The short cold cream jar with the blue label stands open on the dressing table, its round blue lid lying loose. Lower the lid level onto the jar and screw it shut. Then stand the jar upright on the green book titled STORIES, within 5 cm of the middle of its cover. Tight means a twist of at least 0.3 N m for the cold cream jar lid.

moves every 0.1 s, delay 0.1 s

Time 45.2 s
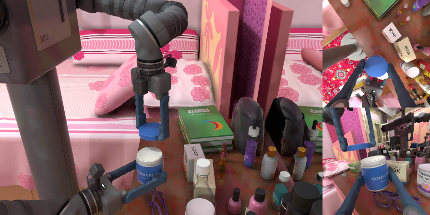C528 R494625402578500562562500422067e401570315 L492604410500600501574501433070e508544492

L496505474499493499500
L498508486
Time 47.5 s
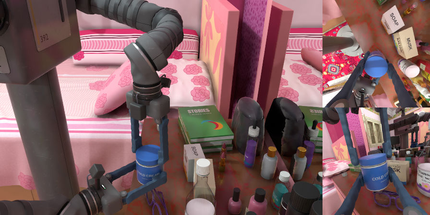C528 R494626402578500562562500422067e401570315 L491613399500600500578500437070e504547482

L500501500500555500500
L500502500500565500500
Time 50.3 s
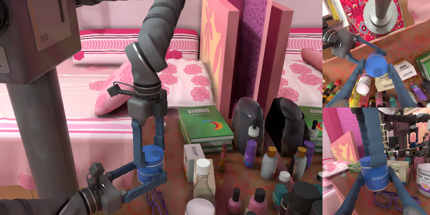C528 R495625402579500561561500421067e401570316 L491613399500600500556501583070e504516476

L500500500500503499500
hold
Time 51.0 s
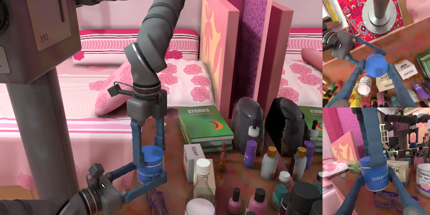C528 R495625402579500561561500421067e401570316 L491613399500600500558500581070e504516475

R499499500500498501540
R500499500
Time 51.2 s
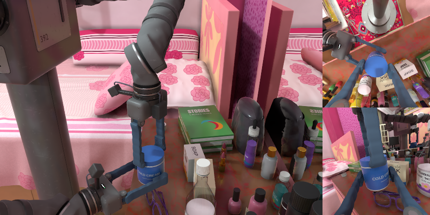C528 R494625402579500561561500421091e401570316 L492614399500600500559500581070e504516475

R499499499500499500507 L501498501
R492500493 L509491507
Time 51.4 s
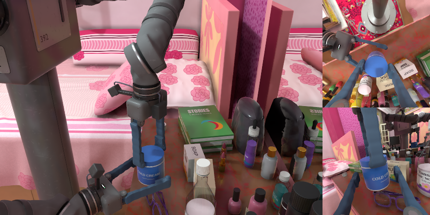C528 R494625402578500562562500422110e401569315 L491614399500600500559500580070e504516475

R483500486500500500506 L518483516500499500500
R472500479 L529476529500497500500
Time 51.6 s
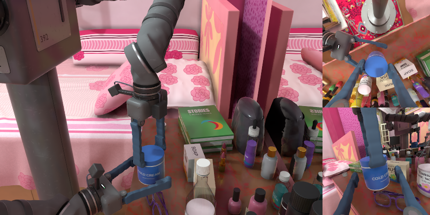C528 R494625401578500562562500422115e401569315 L492613400500600500559500580070e504515476

R466500475500500500503 L535475540500494501500
R468501475 L538479551500489501500
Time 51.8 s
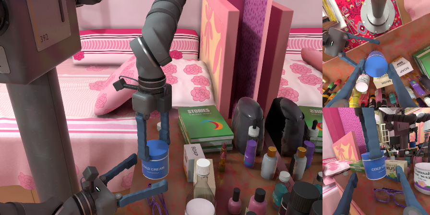C528 R490625398578500562562500422121e399567314 L496610403500600500559500581070e506513480

R474500480 L537487559500486501500
R484500487 L536493564501483500500
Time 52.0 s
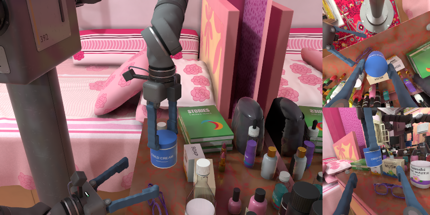C528 R485625394578500562562500422124e396563312 L502606410500600499555501583070e508510488

R491500494 L535497566501482500500
L534499566501481500500
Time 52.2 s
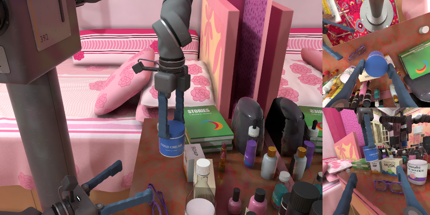C528 R482625391578500562562500422124e394561311 L507605420500600499548501588070e510508498

L534499566501480500500
L534499566501480500500
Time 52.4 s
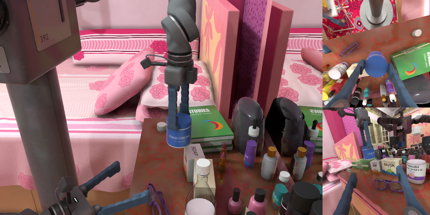C528 R481625391578500562562500422124e394561311 L513605430500600499539501592070e511507508

L534500566501481500500
L534499566500481500500
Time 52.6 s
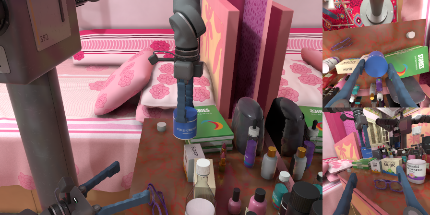C528 R481625391578500562562500422124e394561311 L519605443500600500526500597070e511506522

L534500567500481500500
L534499566500481500500
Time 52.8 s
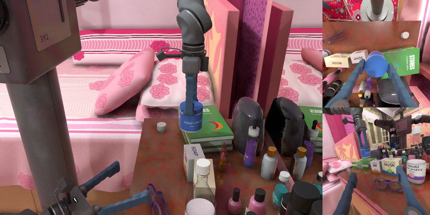C528 R481625391578500562562500422124e394561311 L523605451500600500519500598070e510506527

L533501565501481500500
L529509557501483500500
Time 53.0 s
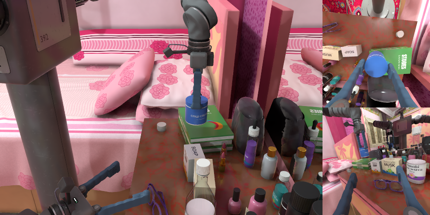C528 R481625391578500562562500422124e394561311 L528605461500600499508501600070e508506536

L524518547501486500500
L515526531
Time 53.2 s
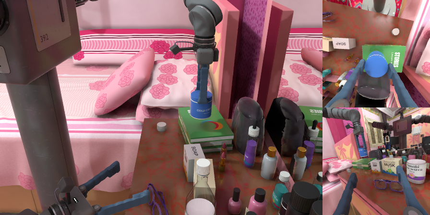C528 R481625391578500562562500422124e394561311 L534606473500600499496501600070e506508545

L508528516
L503525506
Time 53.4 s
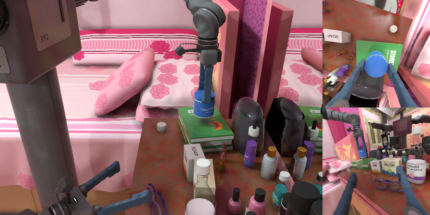C528 R481625391578500562562500422124e394561311 L536609477500600500492500600070e505509547

L501520502
L500512501
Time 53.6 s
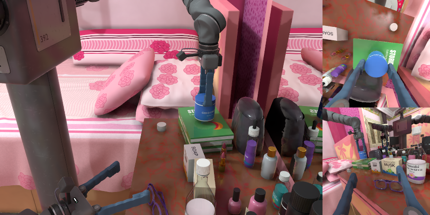C528 R481625391578500562562500422124e394561311 L537613478500600500491500600070e506512547

L500506500
hold
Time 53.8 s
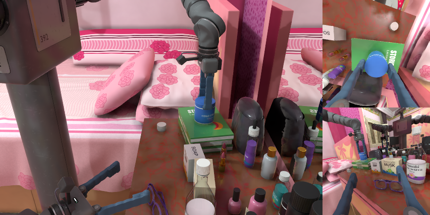C528 R481625391578500562562500422124e394561311 L537616478500600500491500600070e506513546

hold
L500503500500500500526
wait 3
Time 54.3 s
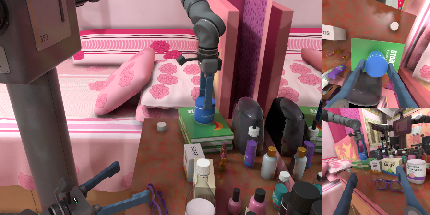C528 R481625391578500562562500422124e394561311 L537616478500600500491500600070e506513547

hold
hold
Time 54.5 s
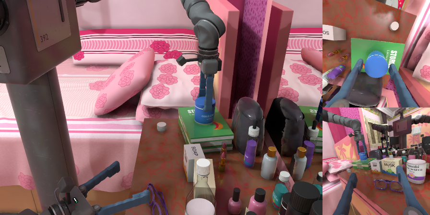C528 R481625391578500562562500422124e394561311 L537617478500600500491500600096e506514546

L499498500
L499488500
